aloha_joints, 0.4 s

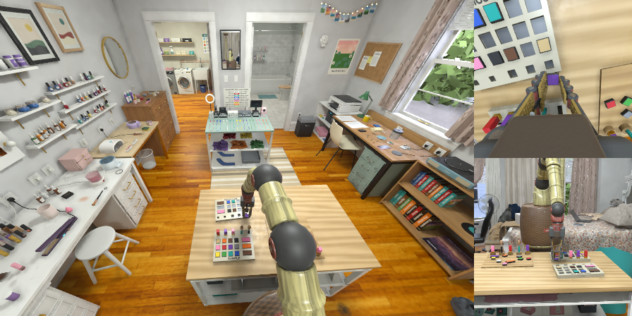R joints 6 50 26 73 -1 32 14, 676 -66 66, -2 -1 -100, -32 -95 1, 27. Torso joints 387. Base. Camera 65 169 1092, 76 -20 -62, -25 -97 0
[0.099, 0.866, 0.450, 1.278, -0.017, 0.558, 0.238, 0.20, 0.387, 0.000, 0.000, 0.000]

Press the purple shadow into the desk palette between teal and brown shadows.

[0.024, 1.060, 0.327, 1.025, -0.011, 0.730, 0.180, 0.13, 0.387, 0.000, 0.000, 0.000]
